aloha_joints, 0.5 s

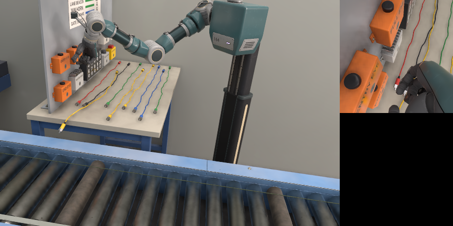R joints 54 6 -3 68 -19 -111 138, 697 -279 1070, 62 -2 -79, -61 -65 -46, 9, tips 18 30 107, 17 65 108, 6 43 74, -10 40 66, -21 39 60. Torso joints 804. Base. Camera 1139 989 1486, -56 -71 -43, -81 58 9
[0.935, 0.100, -0.061, 1.183, -0.328, -1.941, 2.400, 0.09, 0.018, 0.030, 0.107, 0.017, 0.065, 0.108, 0.006, 0.043, 0.074, -0.010, 0.040, 0.066, -0.021, 0.039, 0.060, 0.804, 0.000, 0.000, 0.000]

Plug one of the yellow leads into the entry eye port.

[0.883, 0.134, -0.099, 1.352, -0.288, -2.008, 2.317, 0.09, 0.018, 0.030, 0.107, 0.017, 0.064, 0.108, 0.006, 0.044, 0.074, -0.010, 0.040, 0.065, -0.021, 0.039, 0.060, 0.804, 0.000, 0.000, 0.000]
